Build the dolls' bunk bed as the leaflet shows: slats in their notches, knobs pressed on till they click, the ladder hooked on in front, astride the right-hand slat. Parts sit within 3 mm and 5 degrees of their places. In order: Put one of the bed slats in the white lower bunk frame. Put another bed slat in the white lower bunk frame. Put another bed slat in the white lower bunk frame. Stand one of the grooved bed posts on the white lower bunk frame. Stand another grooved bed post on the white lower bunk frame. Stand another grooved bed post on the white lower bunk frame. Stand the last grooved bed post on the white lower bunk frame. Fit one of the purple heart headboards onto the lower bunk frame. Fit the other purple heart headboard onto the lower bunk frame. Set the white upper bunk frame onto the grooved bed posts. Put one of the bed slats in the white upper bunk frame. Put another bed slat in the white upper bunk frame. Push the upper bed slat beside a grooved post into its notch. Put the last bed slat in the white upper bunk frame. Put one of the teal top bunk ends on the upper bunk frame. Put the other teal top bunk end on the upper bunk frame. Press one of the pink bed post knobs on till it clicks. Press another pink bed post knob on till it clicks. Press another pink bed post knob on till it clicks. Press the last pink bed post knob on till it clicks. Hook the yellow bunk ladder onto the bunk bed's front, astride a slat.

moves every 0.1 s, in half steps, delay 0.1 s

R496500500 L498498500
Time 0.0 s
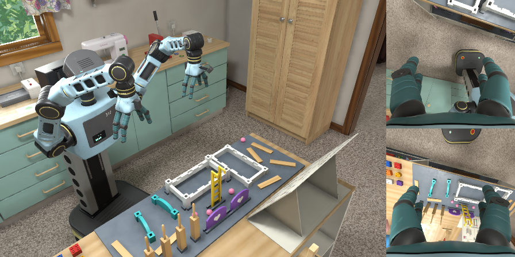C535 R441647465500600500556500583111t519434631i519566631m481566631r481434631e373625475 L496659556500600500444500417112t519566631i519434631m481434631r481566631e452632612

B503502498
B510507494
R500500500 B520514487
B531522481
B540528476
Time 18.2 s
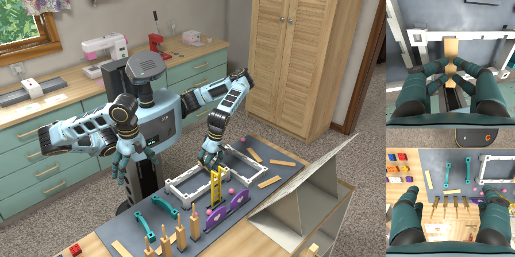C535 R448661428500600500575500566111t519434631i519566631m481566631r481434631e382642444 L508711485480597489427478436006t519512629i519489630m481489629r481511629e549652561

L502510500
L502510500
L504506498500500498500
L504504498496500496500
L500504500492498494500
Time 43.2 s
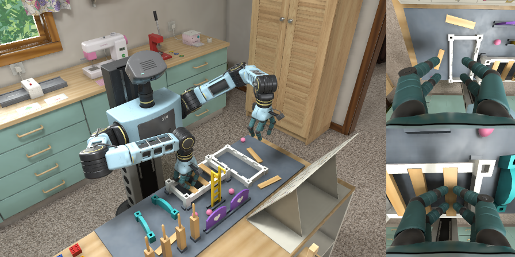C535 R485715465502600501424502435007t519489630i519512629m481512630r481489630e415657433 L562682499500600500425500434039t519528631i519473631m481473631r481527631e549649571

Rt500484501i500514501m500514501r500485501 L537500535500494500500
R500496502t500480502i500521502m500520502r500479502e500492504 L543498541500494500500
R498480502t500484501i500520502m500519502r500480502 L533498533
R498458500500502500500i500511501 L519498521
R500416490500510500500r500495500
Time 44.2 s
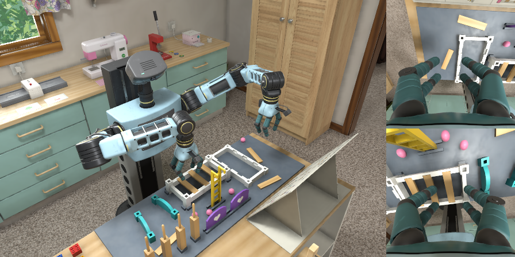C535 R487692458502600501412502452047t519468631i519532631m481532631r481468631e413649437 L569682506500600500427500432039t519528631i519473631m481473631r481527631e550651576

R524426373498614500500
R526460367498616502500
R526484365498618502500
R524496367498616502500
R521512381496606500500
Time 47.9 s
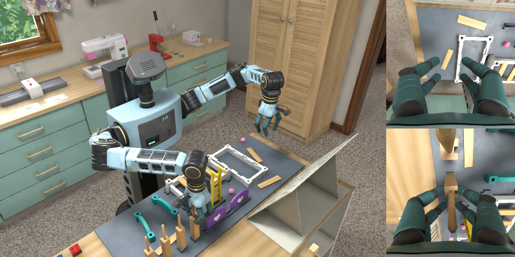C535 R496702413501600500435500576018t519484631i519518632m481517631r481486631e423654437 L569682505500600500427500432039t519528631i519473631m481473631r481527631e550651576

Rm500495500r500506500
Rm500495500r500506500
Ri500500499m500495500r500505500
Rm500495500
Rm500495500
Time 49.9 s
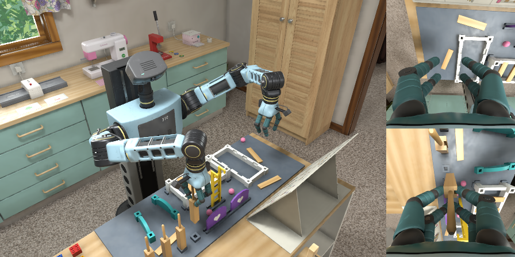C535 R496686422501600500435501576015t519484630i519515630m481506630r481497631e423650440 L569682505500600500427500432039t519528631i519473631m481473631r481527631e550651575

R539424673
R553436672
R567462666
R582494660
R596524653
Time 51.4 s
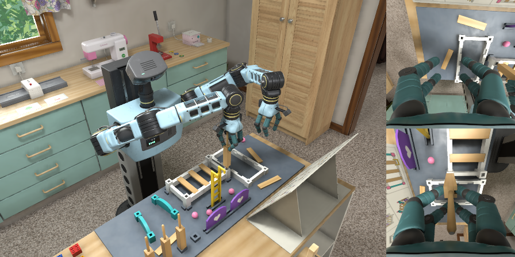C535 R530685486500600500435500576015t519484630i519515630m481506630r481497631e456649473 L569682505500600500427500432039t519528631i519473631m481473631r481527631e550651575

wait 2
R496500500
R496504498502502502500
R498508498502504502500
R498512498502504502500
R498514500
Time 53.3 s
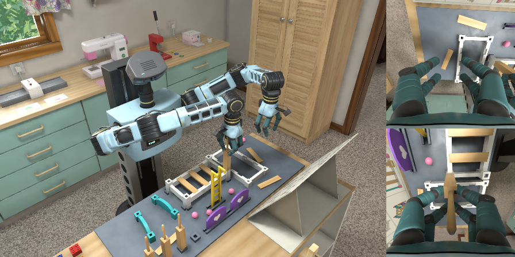C535 R530691485499600501436499577014t519484630i519515630m481506630r481497631e456651471 L569682505500600500427500432039t519528631i519473631m481473631r481527631e550651575

Rt500516493i500474486m500476485r500525483
R498500500t500507498i500488496m500489495r500511495e508518492
R498498500t500499500i500501500m500501500r500499500
Rt500497500i500503500m500503500r500497500
Rt500496500i500504500m500504500r500496500
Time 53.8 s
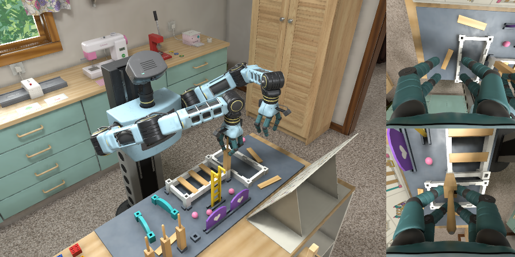C535 R530691485499600501436499577018t519482630i519517631m481508631r481495631e457653470 L569682505500600500427500432039t519528631i519473631m481473631r481527631e550651575

R498490502t500485500i500514500m500519500r500478500
R496478500t500483500i500517500m500522500r500475500
R494454498t500491501i500511500m500518500
R488432494
R467422477
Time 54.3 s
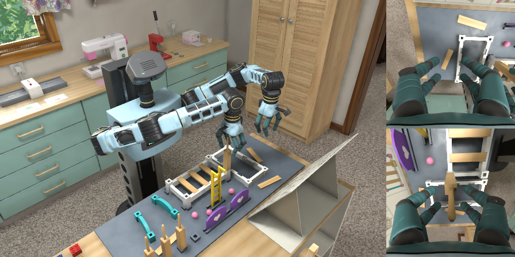C535 R530687485499600501436499577049t519467631i519532631m481529631r481471631e457652471 L569682505500600500427500432039t519528631i519473631m481473631r481527631e550651575

R439424452t500501500m500502500r500498500e451456463
R406444419e418456412
R383466393500498500500
R371484376
R372492366
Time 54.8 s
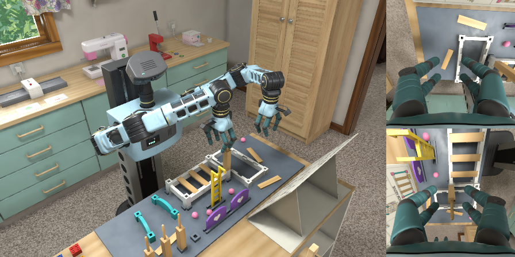C535 R516675472501600501436500577048t519468631i519532631m481532631r481468631e446645462 L569682505500600500427500432039t519528631i519473631m481473631r481527631e550651575

R378498361e380500409
R386500355500498502500e386502429
R392500349e398506443
R400500345e415516454
R408500339498498502500e427510470
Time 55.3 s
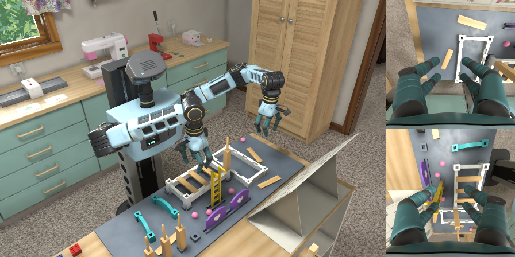C535 R493674444501600501435500576048t519468631i519532631m481532631r481468631e422644443 L569682505500600500427500432039t519528631i519473631m481473631r481527631e550651576

R417502336e447512479
R425500330e468512485
R431502326
R443514336
R454536355
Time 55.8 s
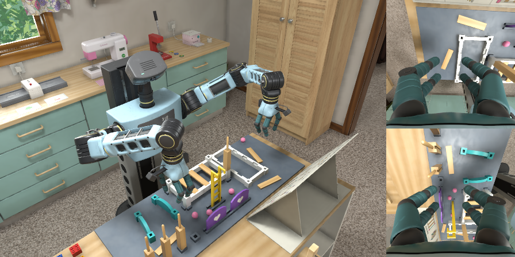C535 R478674411501600502434499575048t519468631i519532631m481532631r481468631e412647438 L569682505500600500427500432039t519528631i519473631m481473631r481527631e550651575

R469572395496498500500
R480604433
R489610468
R492594486
R496560496
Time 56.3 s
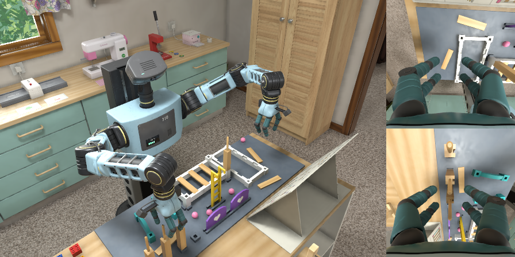C535 R473690394501600501434500575048t519468631i519532631m481532631r481468631e411654434 L569682505500600500427500432039t519528631i519473631m481473631r481527631e550651576

R498532500
hold
hold
hold
hold
hold
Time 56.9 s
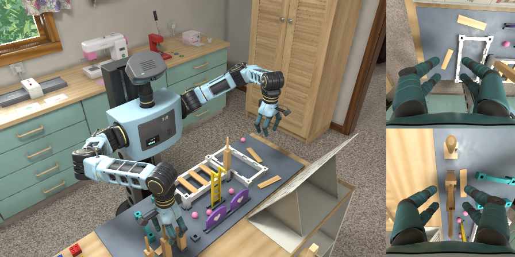C535 R473696394501600500434500575048t519468631i519532631m481532631r481468631e409657432 L569682505500600500427500432039t519528631i519473631m481473631r481527631e550651576

R498506502500502500500t500505500i500495500m500495500r500505500
R498516502
R496524502t500505500i500495500m500495500r500505500
R496530502t500505500i500495500m500495500r500505500
R498526502t500505500i500495500m500495500r500505500
R498522502t500505500i500495500m500495500r500505500
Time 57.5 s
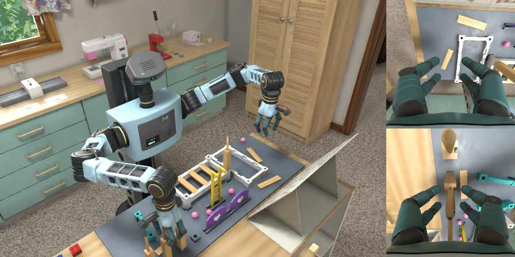C535 R473700394501600500434500575035t519475631i519526631m481526631r481474631e408659431 L569682505500600500427500432039t519528631i519473631m481473631r481527631e550651576

Rt500505500i500495500m500495500r500505500
Rt500505500i500495500m500495500r500505500
R498502500t500505500i500495500m500495500r500505500
Rt500505500i500495500m500495500r500505500
Rt500505500i500495500m500495500r500505500
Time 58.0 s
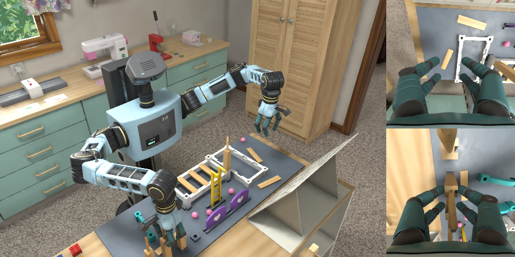C535 R473702394501600500434500575020t519483631i519519631m481518631r481482631e407660431 L569682505500600500427500432039t519528631i519473631m481473631r481527631e550651576

Rt500500499i500501500m500495500r500505500
R500500502m500495500r500505500
Rm500495500r500505500
Ri500499500m500495500r500505500
Rt500499501m500495500r500505500
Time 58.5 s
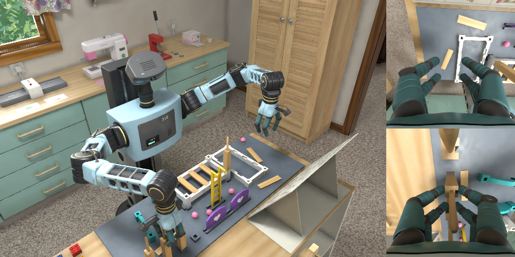C535 R473702394501600500434500575020t519483631i519520631m481511631r481489631e407660431 L569682505500600500427500432039t519528631i519473631m481473631r481527631e550651576

Rm500495500r500505500
Rm500495500r500505500
Rt500508497i500487496m500489495r500511495
Rt500517493i500475489m500478487r500522487
R498488502t500503499i500495499m500494498r500506498
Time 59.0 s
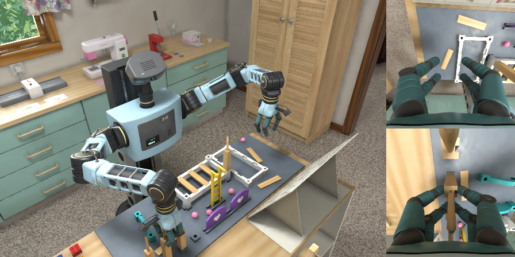C535 R473702394501600500434500575017t519484631i519517631m481506631r481494631e407660431 L569682505500600500427500432039t519528631i519473631m481473631r481527631e550651576

R498470502t500510497i500484494m500484492r500517492
R498438502t500518492i500473486m500474483r500527483
R498400502t500521490i500469483m500470479r500530479
R496382512r500530479
R491390530t500519491m500470480
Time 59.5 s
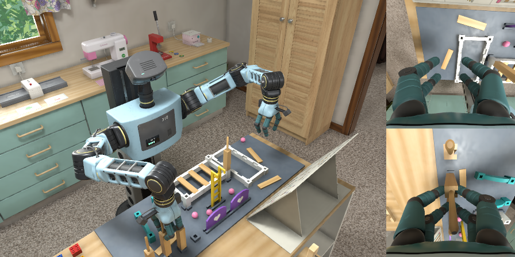C535 R473692393501600500434500575015t519485630i519516631m481505631r481495631e409657432 L569682505500600500427500432039t519528631i519473631m481473631r481527631e550651576

R484420562e482460517
R477456597
R478484629
R488502650
R508512656502500502500
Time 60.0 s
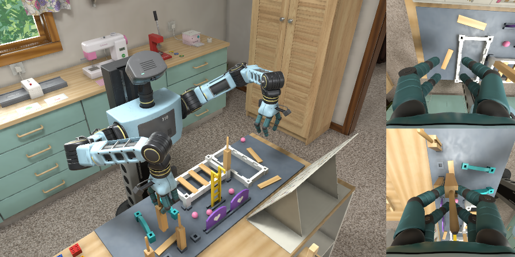C535 R470680409501600499434501575014t519485630i519516631m481505631r481495631e404650435 L569682505500600500427500432039t519528631i519473631m481473631r481527631e550651575

R528516655
R550518649
R570518642e559474520
R579520626
R575520602
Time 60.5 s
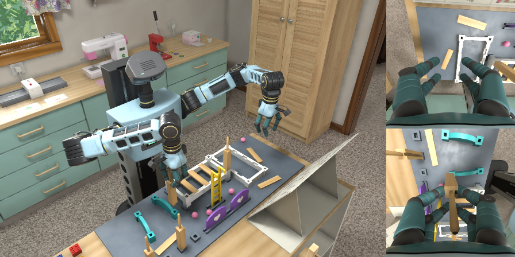C535 R479683438500600499434501575014t519485630i519516631m481505631r481495631e403647437 L569682505500600500427500432039t519528631i519473631m481473631r481527631e550651575

R558516572
R535512541
R517508520
hold
hold
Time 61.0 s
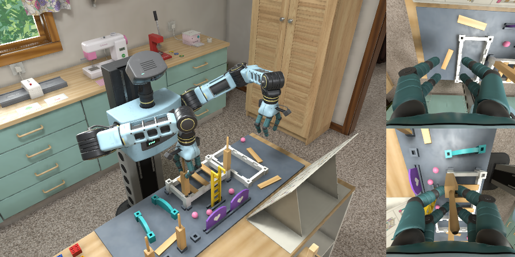C535 R488685449500600500434500575014t519485630i519516631m481505631r481495631e414645440 L569682505500600500427500432039t519528631i519473631m481473631r481527631e550651575

hold
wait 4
R498502500502502500500
R498506498504502502500
R498510496506502504500
R498512498
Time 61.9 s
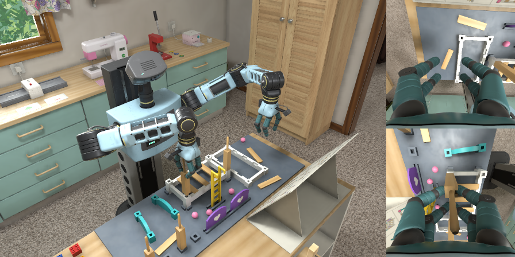C535 R488686450500600501435499576014t519485630i519516631m481505631r481495631e414645440 L569682505500600500427500432039t519528631i519473631m481473631r481527631e550651575

R498512500
R498512500500500500500
R498512500
R498514500
R498514502
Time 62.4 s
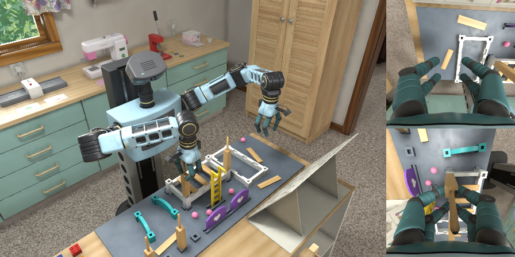C535 R488688449498600503435497576014t519485630i519516631m481505631r481495631e414646439 L569682505500600500427500432039t519528631i519473631m481473631r481527631e550651575

R498512502
R498508502
R498504500
Rt500518492i500469482
hold
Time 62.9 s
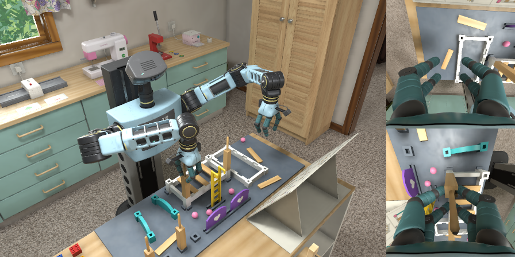C535 R489691449498600503435497576014t519485630i519516631m481505631r481495631e414647439 L569682505500600500427500432039t519528631i519473631m481473631r481527631e550651575

hold
Rt500510496i500483493m500484491r500516491
Rt500501500i500501500m500499500r500499500
R498498502t500498500i500502500m500502500r500498500
R498494502t500496500i500504500m500504500r500496500
R498480502t500489500i500509500m500516500r500486500
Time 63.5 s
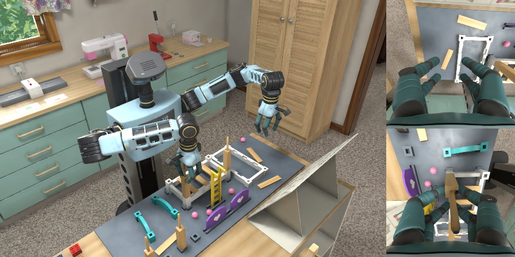C535 R489691449498600503435497576019t519483630i519519631m481507631r481493632e414647439 L569682505500600500427500432039t519528631i519473631m481473631r481527631e550651575

R496456500t500480500i500518500m500524500r500476500
R494416496t500487501i500512500
R486384490t500495500i500505499
R467378463t500501500e491464524
R446392432498500500500i500499500e469464521
